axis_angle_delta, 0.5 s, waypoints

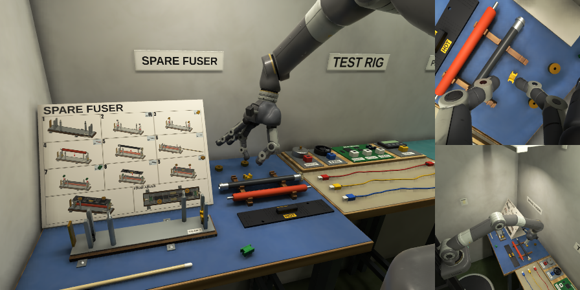R 720 51 89, -16 23 -96, 82 57 -1, 26, tips 0 -26 176, 30 122 159, 0 23 179, -30 124 157. Camera 30 351 440, 89 -23 -39, -24 -97 3

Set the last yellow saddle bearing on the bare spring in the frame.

position: 1.5 0.1 -1.5; rotation: 0.38 0.07 -0.92 2.5; gripper: 2.6; thumb: 0.0 0.0 0.0; index: 0.0 0.4 -0.3; middle: 0.0 0.0 0.0; ring: 0.0 0.1 0.0
